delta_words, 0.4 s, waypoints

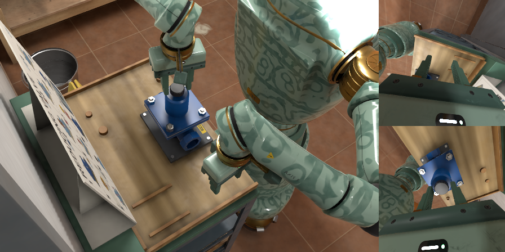R 2 698 549, 1 100 0, -95 1 -31, 43. L 109 737 334, 1 100 -1, -78 0 -62, 50. Base. Camera 898, 4 84 53, 100 -4 0

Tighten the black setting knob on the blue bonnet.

R left 20 up 30 away 30 tipaway 0 open 27 L right 0 tipaway 0 B500500500
